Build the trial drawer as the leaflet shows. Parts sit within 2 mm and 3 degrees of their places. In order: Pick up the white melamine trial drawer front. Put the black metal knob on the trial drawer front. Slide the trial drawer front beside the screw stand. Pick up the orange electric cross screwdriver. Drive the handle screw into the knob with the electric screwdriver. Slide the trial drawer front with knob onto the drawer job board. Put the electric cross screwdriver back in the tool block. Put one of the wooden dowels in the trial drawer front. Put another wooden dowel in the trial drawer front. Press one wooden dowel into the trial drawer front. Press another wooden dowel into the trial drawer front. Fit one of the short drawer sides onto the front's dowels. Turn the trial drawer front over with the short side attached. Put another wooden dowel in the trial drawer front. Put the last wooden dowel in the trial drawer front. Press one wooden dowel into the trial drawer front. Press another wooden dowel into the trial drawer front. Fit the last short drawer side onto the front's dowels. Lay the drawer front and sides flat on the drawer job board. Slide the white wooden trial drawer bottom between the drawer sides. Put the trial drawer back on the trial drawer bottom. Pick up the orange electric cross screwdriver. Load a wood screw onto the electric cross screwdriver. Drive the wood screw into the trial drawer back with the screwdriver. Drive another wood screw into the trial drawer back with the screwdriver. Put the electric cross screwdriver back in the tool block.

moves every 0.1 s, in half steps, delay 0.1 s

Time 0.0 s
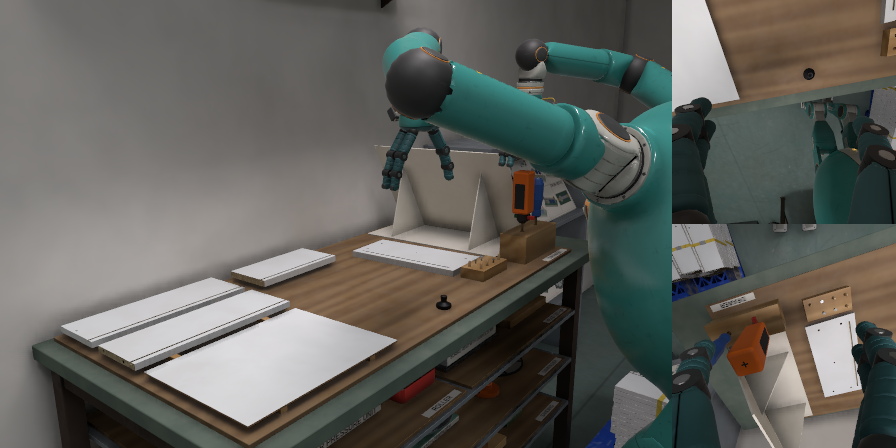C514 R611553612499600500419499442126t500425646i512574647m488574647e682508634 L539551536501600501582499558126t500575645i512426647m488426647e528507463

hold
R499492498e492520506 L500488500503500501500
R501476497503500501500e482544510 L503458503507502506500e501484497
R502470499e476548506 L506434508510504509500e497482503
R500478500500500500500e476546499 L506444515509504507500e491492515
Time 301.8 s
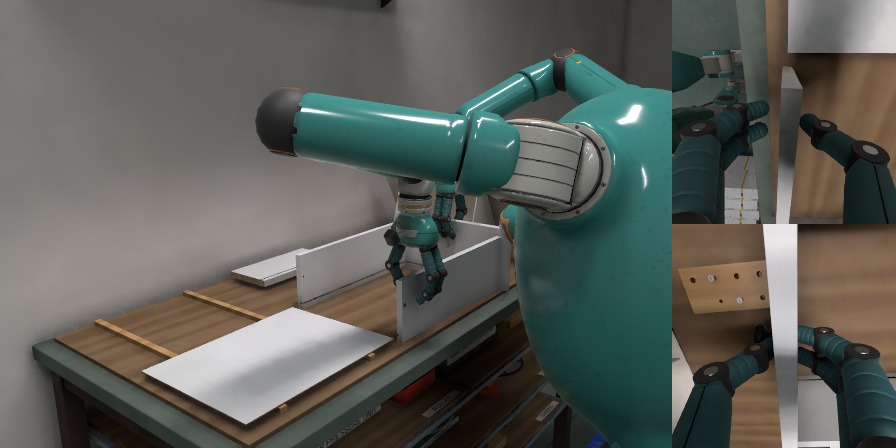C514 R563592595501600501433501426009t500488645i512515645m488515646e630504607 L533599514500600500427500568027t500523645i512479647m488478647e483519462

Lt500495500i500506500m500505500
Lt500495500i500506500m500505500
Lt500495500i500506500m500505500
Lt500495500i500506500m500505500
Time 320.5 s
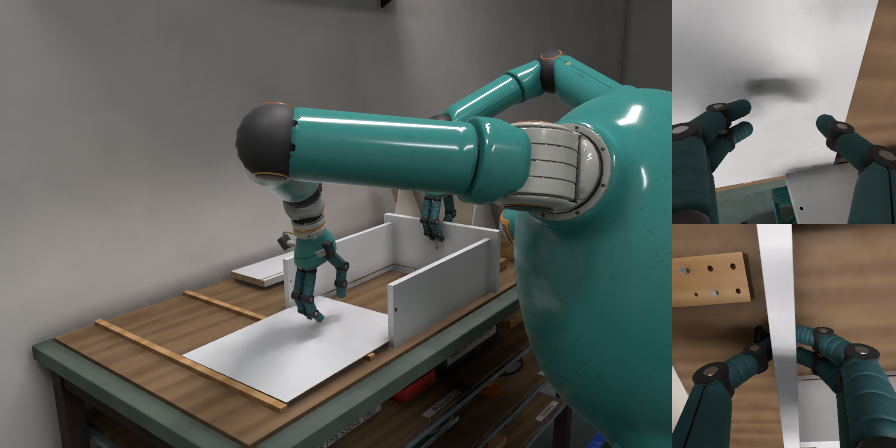C514 R556593590501600501433502425009t500488645i512514645m488514645e622505606 L495605521517597519563474573060t500539645i512462647m488462647e480523437

L574500590e508504598
L571504584e513508593
L550518560
L526524532
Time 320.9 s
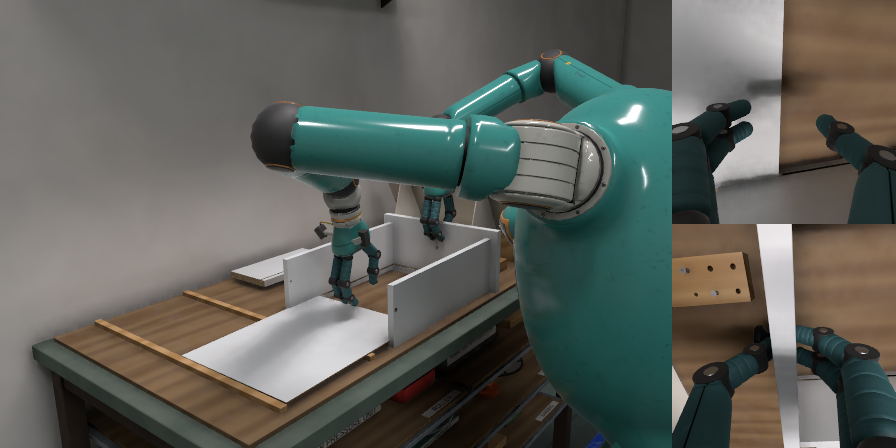C514 R556593590501600501434502425009t500488645i512514645m488514645e622505606 L511605540517597519563474573060t500539645i512462647m488462647e482524459

L510520510
hold
hold
hold
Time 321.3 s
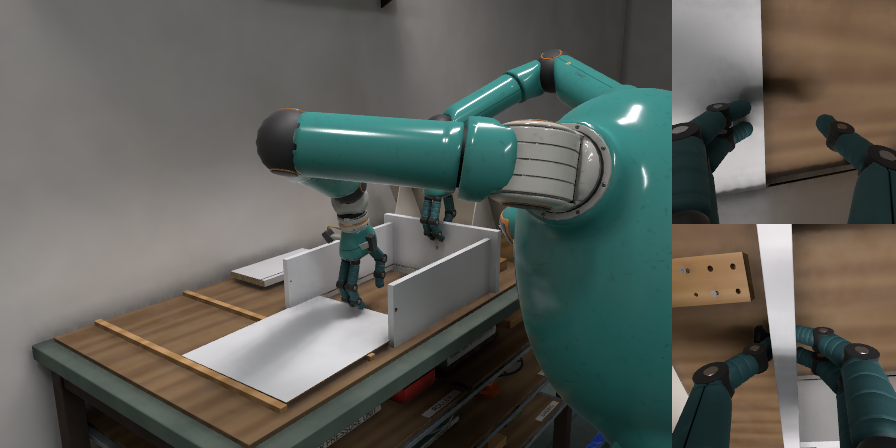C514 R556593590501600501433502425009t500488645i512514645m488514645e622505606 L513609542517597519563474573060t500539645i512462647m488462647e483526464

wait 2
L500506500
R500504500 L500512500
R500502500 L500516500
L500514500
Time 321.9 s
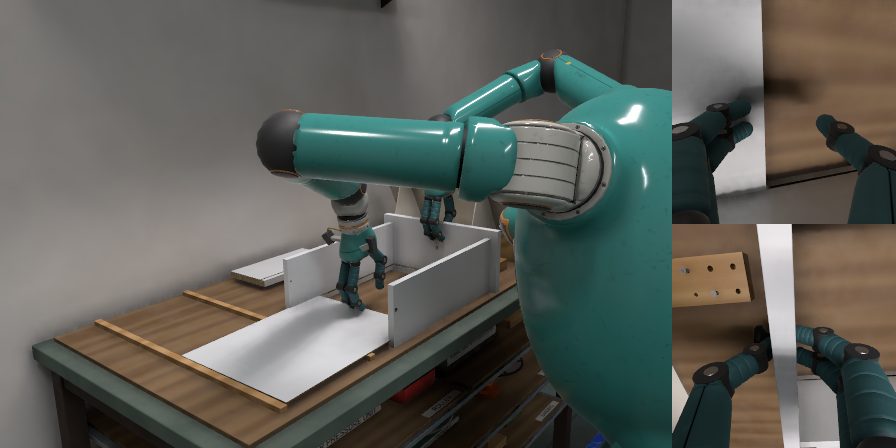C514 R556593590501600501433502425009t500488645i512514645m488514645e622505606 L513610542517597519563474573060t500539645i512462647m488462647e483527464

L500510500m500499500
Lm500499500
R505502503 L505510505
R508502509 L508508511m500498500
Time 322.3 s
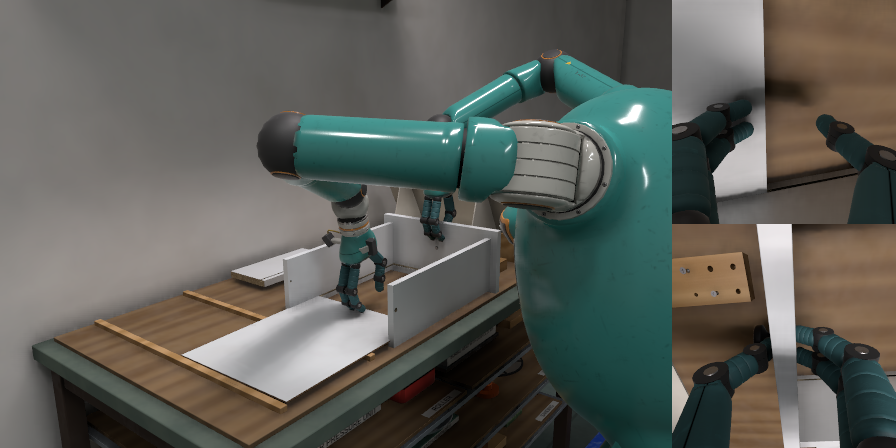C514 R556593590501600501433502425009t500488645i512514645m488514645e622505606 L513611542517597519563475573059t500539645i512463646m488463646e483527464

R510502512 L510508512
R513502514 L510508512
R513502516 L512508512
R513502514 L512508512
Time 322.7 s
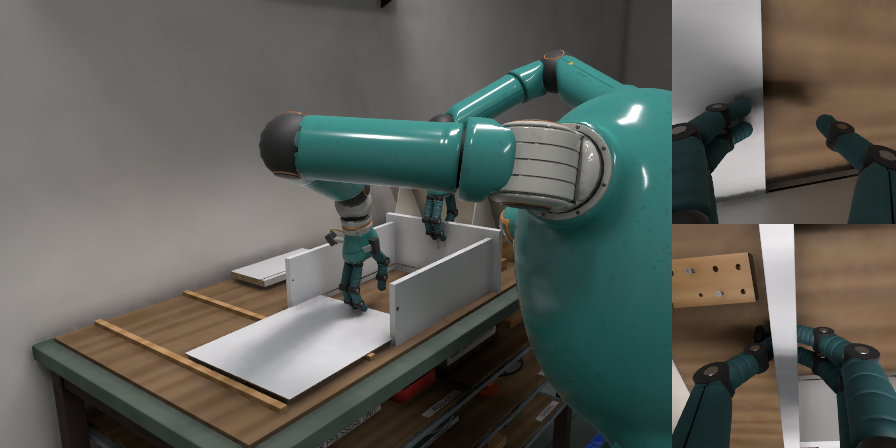C514 R558593592501600501434501425009t500488645i512515645m488515646e624505607 L515611544516597519563475574060t500539645i512462646m488462646e483528467

R511502514 L510508510
R511502514e510496500 L510508510m500498501
Li500499501
L503508504
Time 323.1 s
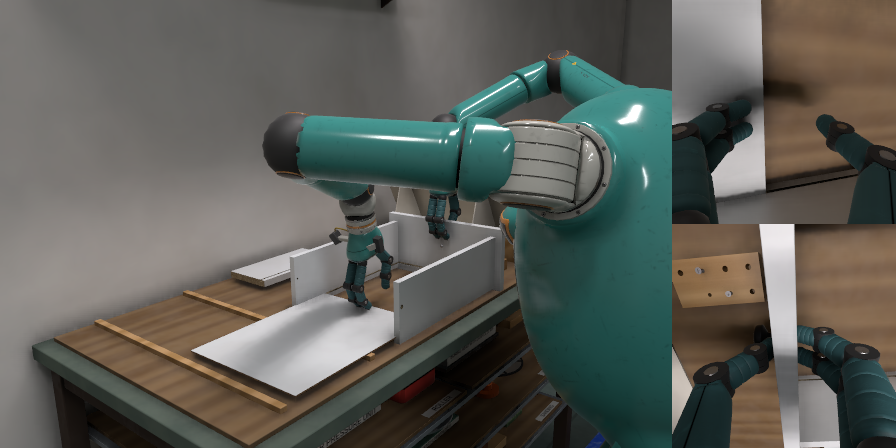C514 R560593594501600501434501425009t500488645i512515645m488515646e627505607 L517611547516597519563475573060t500539645i512462646m488462646e484528469

hold
hold
L500492500i500499501
L495476493m500498501
L467474463m500500501
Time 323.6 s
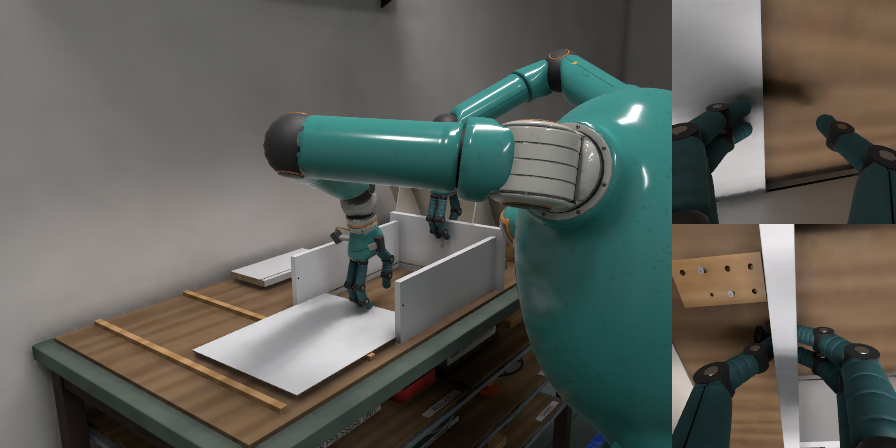C514 R560593594501600501433501425009t500488645i512515645m488515646e627505607 L517610547517597519563475574061t500539645i512461647m488461647e484528470

L440486430i500501500m500501500
L427496412e480486402
L424500408i500501499m500501499e488486403
L424502410
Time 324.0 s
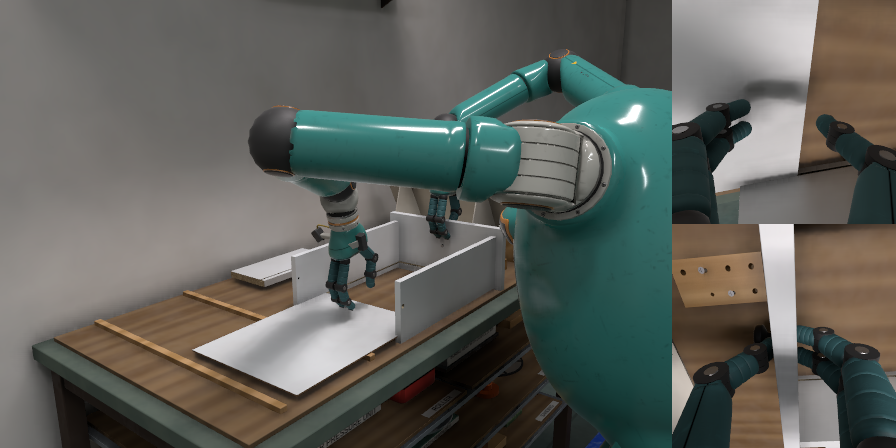C514 R560593594501600501433501425009t500488645i512515645m488515646e627505607 L506606534517597520563474573061t500539645i512461647m488461647e481524454

L424502410
L426504408
L422502409
L422502409498500500500
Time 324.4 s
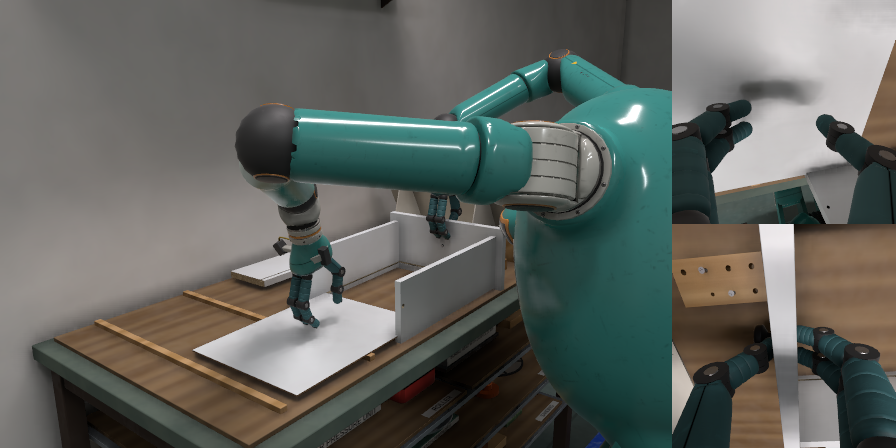C514 R560593595501600501433501425009t500488645i512515645m488515646e627505607 L489607514517596520563474573060t500539645i512462646m488462647e481523433

L424502408e517488436
L424502410
L425502414
L440508428
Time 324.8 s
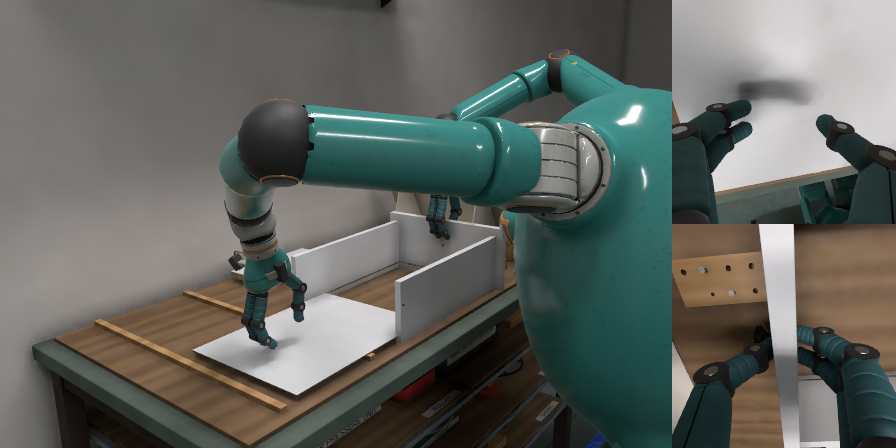C514 R560593595501600501433501425009t500488645i512515645m488515646e627505607 L472607494517597520563474573060t500539645i512462646m488462647e484521417

L458514449
L477518474
L493520493
L502522500
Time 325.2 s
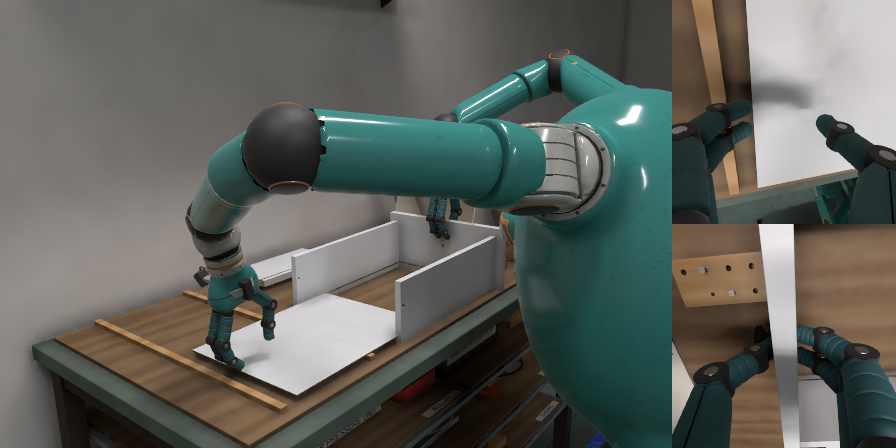C514 R560593595501600501433502425009t500488645i512515645m488515646e627505607 L462609482517596520563474573060t500539645i512462646m488462647e486522411

L502520502
L505512507
L508504513
L511500514
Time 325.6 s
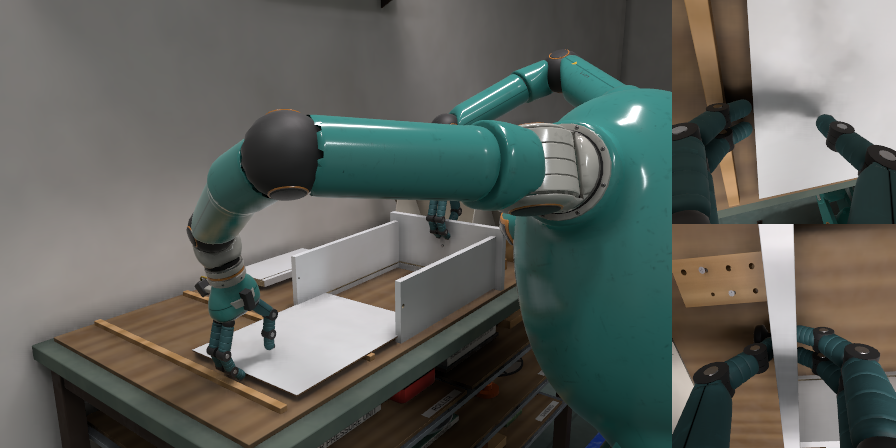C514 R560593595501600501433502425009t500488645i512515645m488515646e627505607 L462613483517597520563474573060t500539645i512462646m488462647e485524413

L513500518
L521500525
L529500533
R497502496 L531500537m500501500
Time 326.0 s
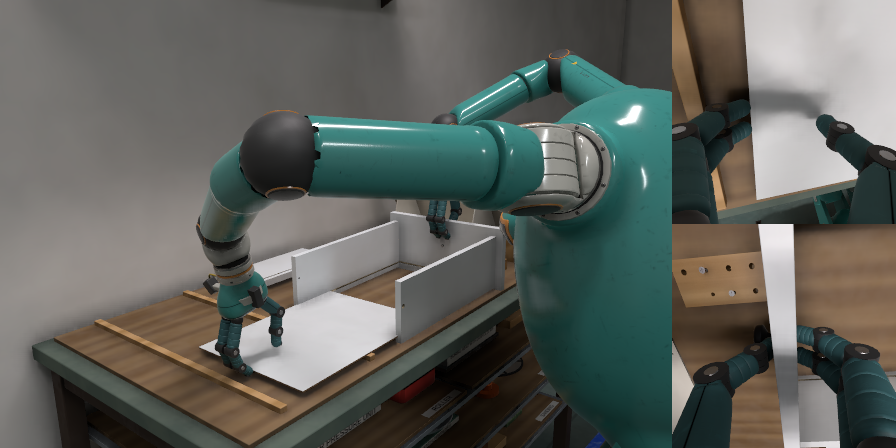C514 R560593595501600501433502425009t500488645i512515645m488515646e627505607 L465613486517597520563474573061t500539645i512461646m488461646e485524414

R493502493 L531500537e492498524
R490502490 L529500535e493496526
R487502486 L529500535
R487502484 L531500537i500502501
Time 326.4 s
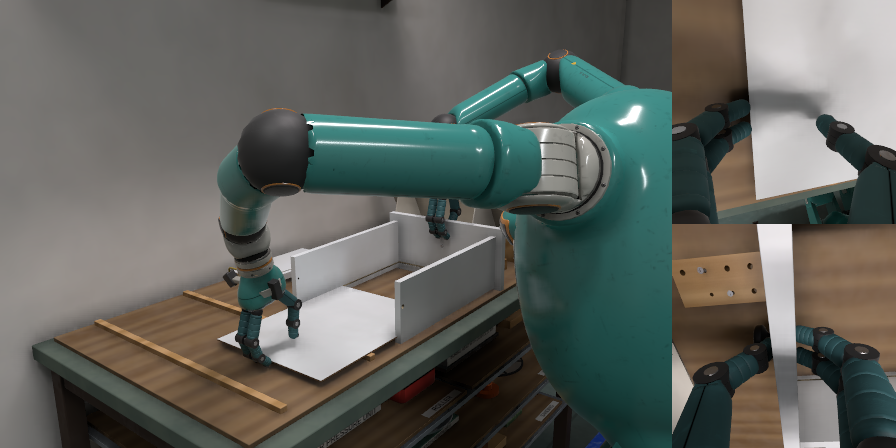C514 R560593594502600501433502426009t500488645i512514645m488515645e626505607 L472613494517597519563474573061t500539645i512461646m488461646e483524419

R487502486 L531500537m500502500
R487502486 L529498535
R488502488 L531500537
R492502489 L529500535
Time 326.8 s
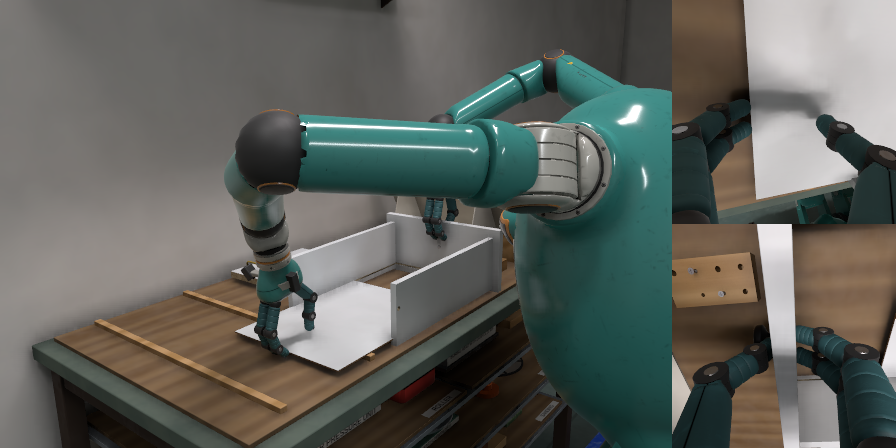C514 R557593591502600501433502426009t500488645i512514645m488515645e623505606 L479613502517597519563474573060t500539645i512462647m488462647e482525424

L527500534
L518500521
Li500501499
Lm500500501
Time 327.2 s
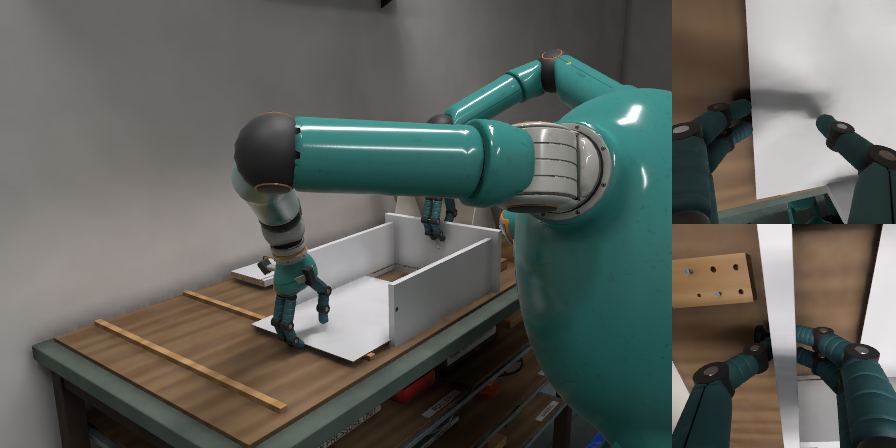C514 R557593591502600501433502426009t500488645i512514645m488515645e623505606 L485613509517597519563475573060t500539645i512462647m488462647e481526430

Lm500499500
hold
Li500499500
L505498507
L516492521
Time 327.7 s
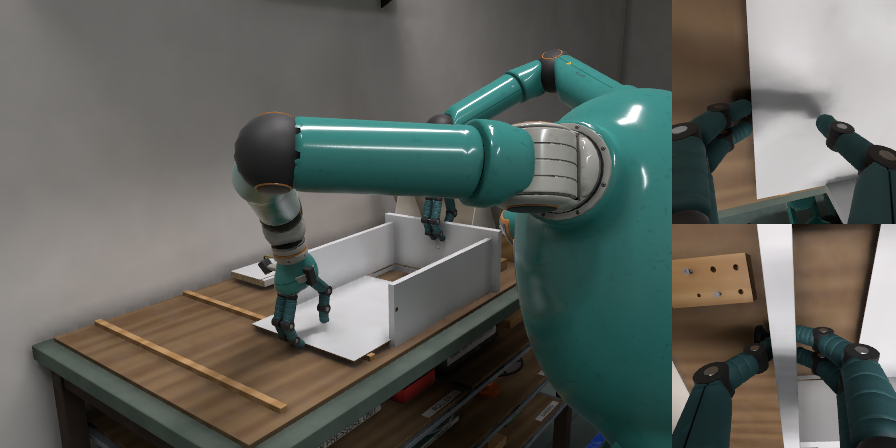C514 R557593591502600501433502426009t500488645i512514645m488515645e623505606 L485613509517597519563474573060t500539645i512463646m488462647e481526430

L524490530m500501500
L524494528i500501500e497494527
L520498523
L518498521
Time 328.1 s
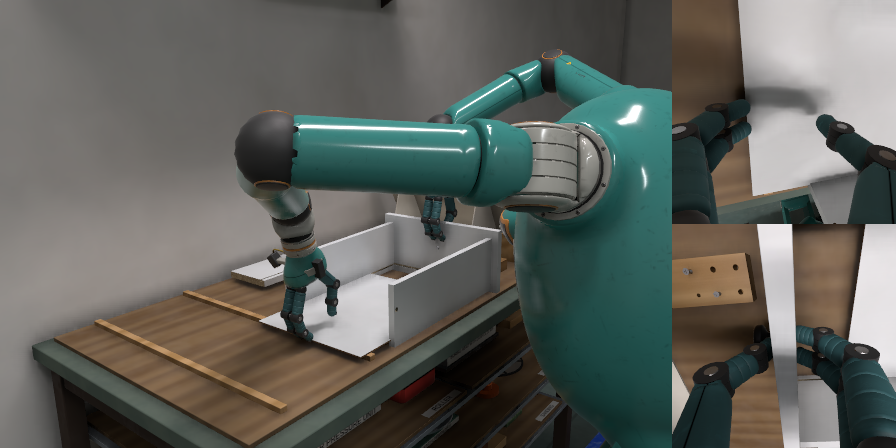C514 R557593591502600501433502425009t500488645i512514645m488515645e623505606 L489611514517597519563475573061t500539645i512461646m488461647e480525434

L516500519
L513504518
L511506514i500501500m500501500
L510506512
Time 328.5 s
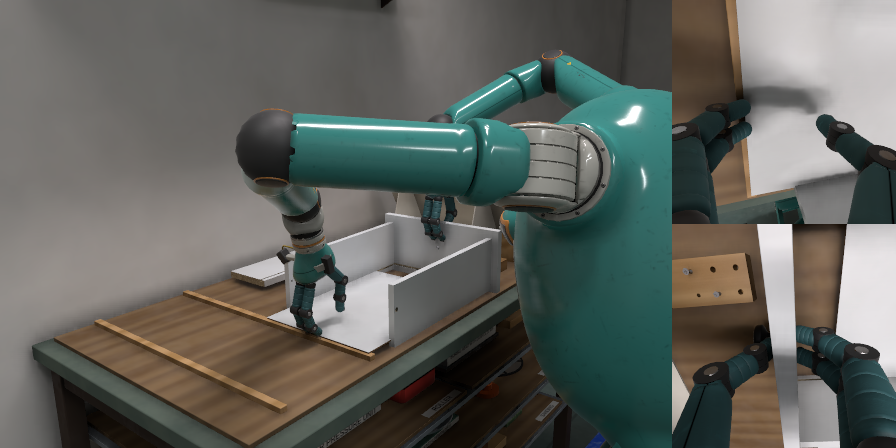C514 R557593591501600501433502426009t500488645i512514645m488515645e623505606 L493611518517597519563475574061t500539645i512461646m488461647e480525438

L510508510m500502500
L508508511
L510510510
L510512512i500501501
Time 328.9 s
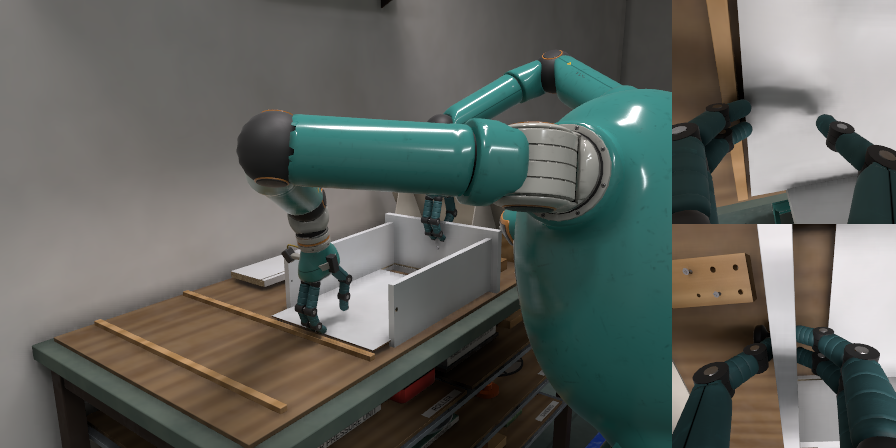C514 R557593591501600501433502426009t500488645i512514645m488515645e623505606 L494612520516597519563475574060t500539645i512462646m488462646e480526441

L513514514m500501501
L515514516
L515514514
L510514508
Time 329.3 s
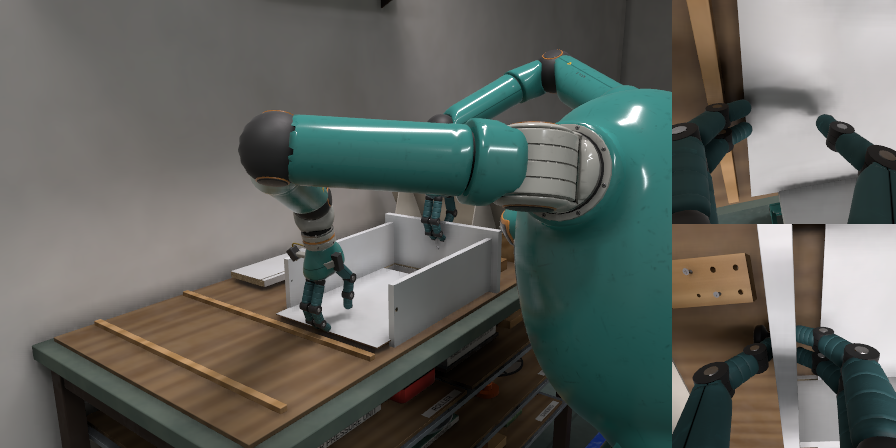C514 R557593591501600501433502426009t500488645i512514645m488515645e623505606 L497612523515597518563476574060t500539645i512462646m488462646e480526444

Li500501501
hold
hold
L500504498
L497496494
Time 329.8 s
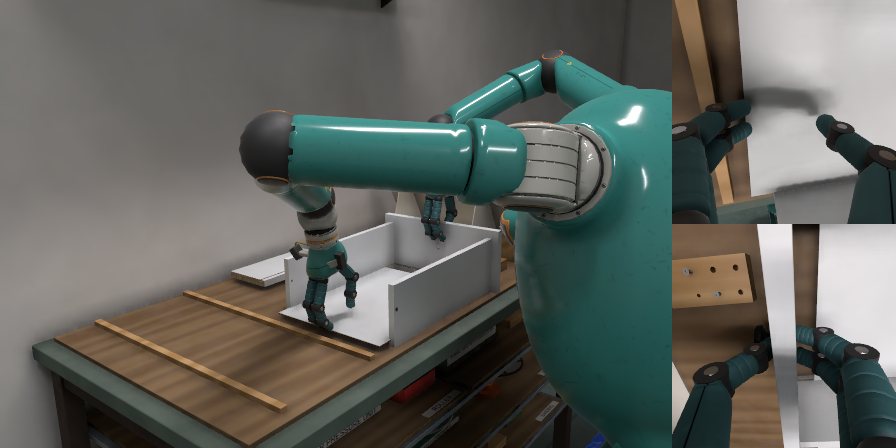C514 R557593591501600501433502426009t500488645i512514645m488515645e623505606 L497612524515597518563477574060t500539645i512462646m488462646e480526445

L494498491m500501501
L490504488
R498502498 L492510491i500499500m500499500
L498512498
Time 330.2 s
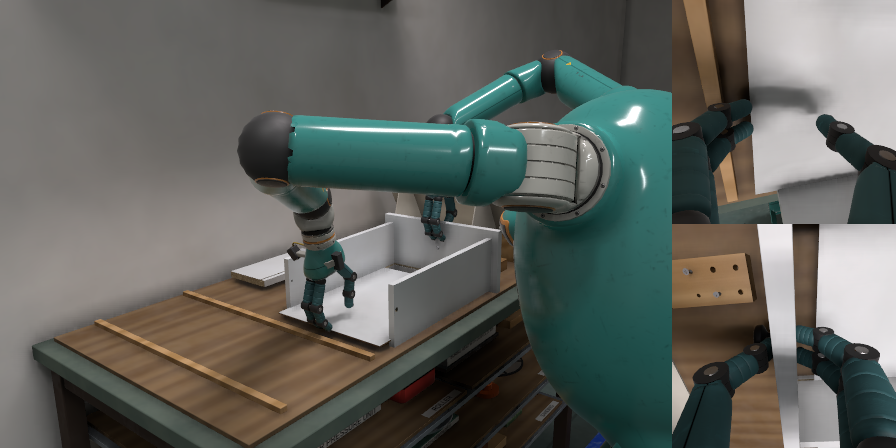C514 R557593591501600501433502426009t500488645i512514645m488515645e623505606 L496611522517597519563475573059t500539645i512463647m488463647e479526442

L508510511
L518504519e502498522
L521500525e501496528
L521500527
